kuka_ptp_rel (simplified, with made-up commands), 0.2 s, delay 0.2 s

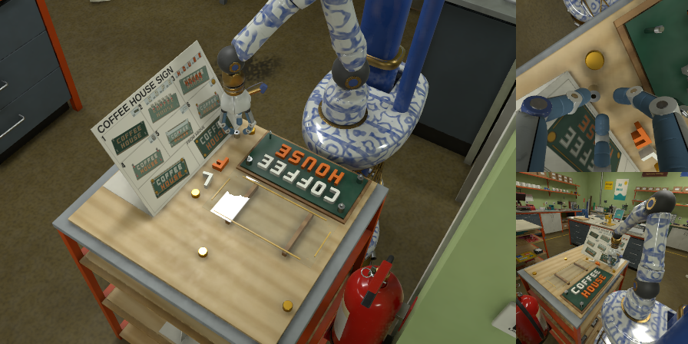R joints 56 12 17 121 -1 50 -68, 338 -218 63, 0 7 -100, 87 49 3, 31, tips 0 -23 146, 20 12 147, -20 12 146. Torso joints 485. Base. Camera 1220 398 1209, -53 -33 -79, -54 84 1

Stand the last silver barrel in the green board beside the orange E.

PTP_REL {A1 -0.22, A2 1.21, A3 -0.24, A4 0.74, A5 -0.44, A6 -1.91, A7 0.26}
GRIP(31.2)
